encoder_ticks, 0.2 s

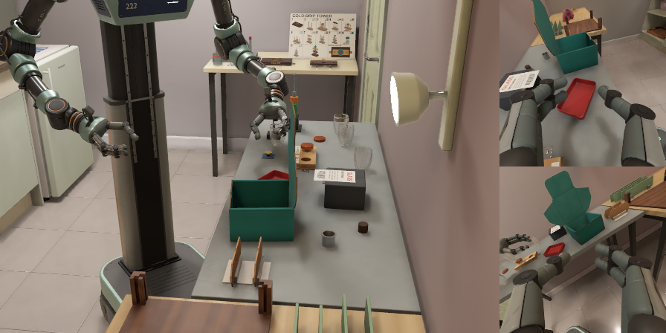R joints -41 26 110 128 -24 -3, 370 -219 977, 81 53 -25, 44 -83 -35, 36, tips 0 -27 145, 12 26 146, -12 26 146. L joints -19 20 99 85 -41 -1, 456 195 942, 66 -63 -41, -74 -64 -21, 46, tips 0 32 146, 12 -31 147, -12 -31 147. Torso joints 870. Base. Camera 1750 -725 1521, -77 50 -40, 55 83 -1
1579,2349,3298,3501,1772,2014,36,0,-27,145,12,26,146,-12,26,146,1826,2279,3175,3013,1585,2031,46,0,32,146,12,-31,147,-12,-31,147,870,0,0,2048

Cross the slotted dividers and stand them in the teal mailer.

1582,2354,3292,3512,1769,2009,38,0,-28,145,12,27,146,-12,27,146,1828,2273,3177,3001,1583,2038,46,0,32,146,12,-31,147,-12,-31,147,870,7,-16,2052
